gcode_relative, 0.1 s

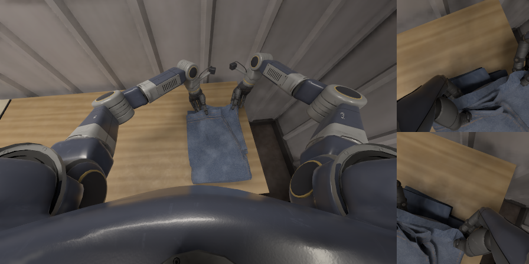R 508 -187 929, -72 26 -64, 67 2 -75, 4, tips 18 33 126, 22 53 126, 4 52 126, -13 47 122, -28 49 110. L 479 -39 927, -66 -39 -64, -66 -11 74, 10, tips 14 -26 125, 22 -51 126, 3 -51 127, -12 -47 121, -28 -87 109. Base. Head 0 66. Camera 94 -1 1524, 41 0 -91, 0 -100 0

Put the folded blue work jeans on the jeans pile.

T1 G91 G1 X2.0 Y0.1 Z-0.3 A0.0 B0.0 C0.0 S0.0
T2 G91 G1 X1.8 Y-0.1 Z-0.2 A-0.4 B0.7 C0.4 S0.4
